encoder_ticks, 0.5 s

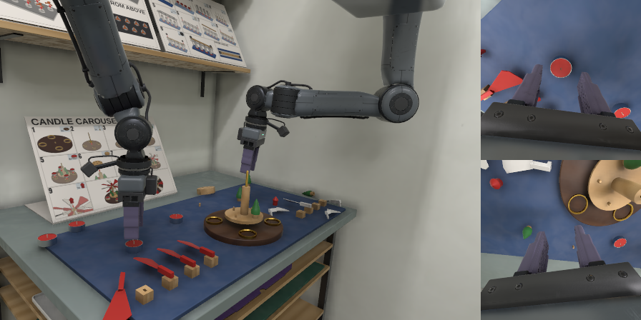R joints -9 6 -33 104 30 -87 -17, 346 -92 1002, 11 4 -99, -36 93 0, 42. L joints 56 44 -111 86 -43 -21 -4, 362 283 914, 0 0 -100, 75 -66 0, 55. Torso joints 716. Base. Camera -207 644 1203, 61 -77 -19, -77 -63 7
1942,2116,1667,3237,2388,1062,1851,42,2682,2544,790,3022,1561,1811,2007,55,716,0,0,2048

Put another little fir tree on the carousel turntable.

2055,2019,1896,2985,2248,1110,1702,42,2682,2545,789,3023,1561,1811,2007,55,716,0,0,2048
